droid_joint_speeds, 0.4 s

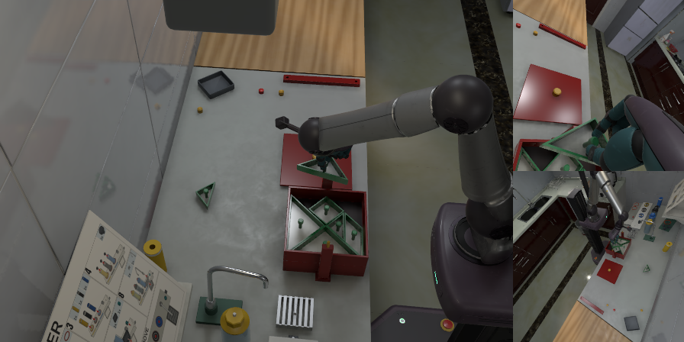R joints -8 26 -27 108 -30 58 117, 412 -206 240, 0 0 -100, -45 -89 0, 3, tips 16 34 124, 16 59 126, 7 45 62, -10 43 55, -22 42 51. Torso joints 745. Base. Camera 482 787 1363, 7 -64 -76, -99 -10 0

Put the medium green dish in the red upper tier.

[0.00, 0.00, 0.00, 0.00, 0.00, 0.00, 0.00, 1.00, 0.000, 0.000, 0.000, 0.000, 0.000, 0.000, 0.000, 0.000, 0.000, 0.000, 0.000, 0.000, 0.000, 0.000, 0.000, 0.000, 0.000, 0.067, -0.001]
